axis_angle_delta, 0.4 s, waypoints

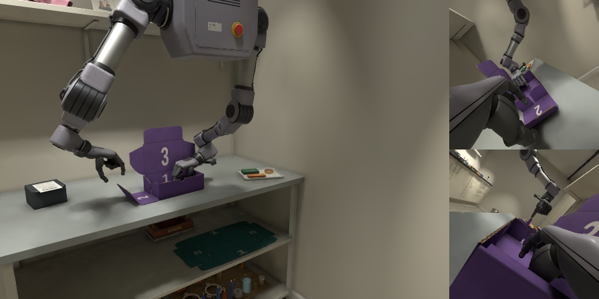R 277 -5 25, -2 44 -90, -5 90 44, 13, tips 16 27 123, 22 67 125, 5 43 74, -11 40 66, -27 37 59. L 252 281 125, 2 -28 -96, -6 96 -28, 32, tips 15 -14 125, 23 -77 126, 5 -44 74, -11 -40 66, -27 -38 60. Base. Camera -894 579 461, 79 -57 -21, -58 -81 0

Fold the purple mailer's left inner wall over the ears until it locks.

right position: -0.2 -0.1 -0.7; rotation: 0.81 -0.38 0.44 0.2; gripper: 3.7; thumb: -0.4 -2.5 0.2; index: 0.0 0.0 0.0; middle: 0.0 0.0 -0.1; ring: 0.0 0.1 -0.1; little: 0.0 0.0 0.0
left position: -0.3 1.0 -7.1; rotation: -0.99 -0.04 0.10 5.1; gripper: 2.2; thumb: 0.0 -0.6 0.0; index: -0.1 1.2 -0.1; middle: 0.0 0.0 -0.1; ring: 0.0 0.0 0.0; little: 0.0 0.0 0.0
base: 0.0 0.0 0.0
